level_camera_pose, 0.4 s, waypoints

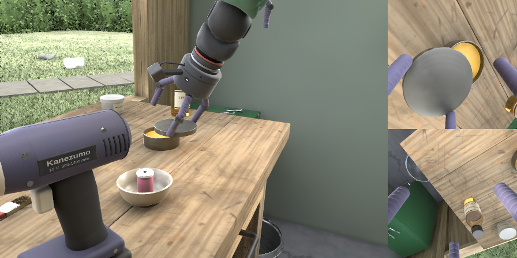R 120 39 879, 0 100 0, -40 0 -92, 102. L -42 226 706, -44 86 25, -76 -50 42, 99. Camera 1098, 1 33 94, 100 -3 0
R530510470500600500460500408102 L490557427456586525424450542099

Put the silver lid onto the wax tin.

L485558434444577531433436538088
